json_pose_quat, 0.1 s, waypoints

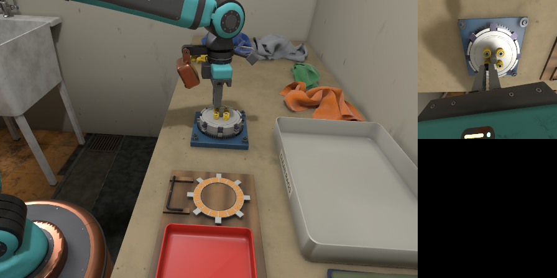R 693 19 95, 0 0 -100, -23 -97 0, 8. Camera 421 -573 460, 31 73 -61, 93 -37 4
{"arm": {"position": [0.693, 0.019, 0.095], "rotation": [0.002, -0.993, 0.115, -0.001], "gripper": 0.008}}

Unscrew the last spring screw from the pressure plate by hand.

{"arm": {"rotation": [0.002, -0.994, 0.110, -0.001], "gripper": 0.000}}
